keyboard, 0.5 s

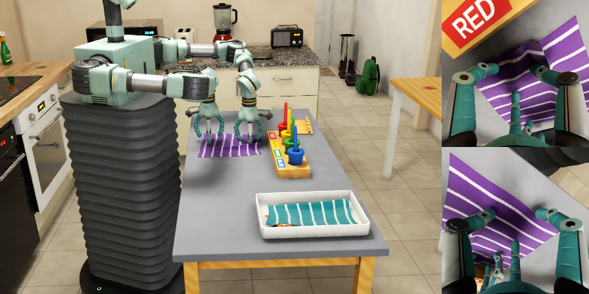R -68 702 1694, 0 100 0, -1 0 100, 78, tips 0 -47 147, 41 23 147, -41 23 147. L 97 721 1689, 0 100 0, 1 0 -100, 62, tips 0 37 146, 35 -20 147, -34 -19 147. Base. Camera 739, -1 41 91, 100 3 0

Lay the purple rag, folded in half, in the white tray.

L> d5 f5 w1 x3 index -1 0 0 middle 1 0 0
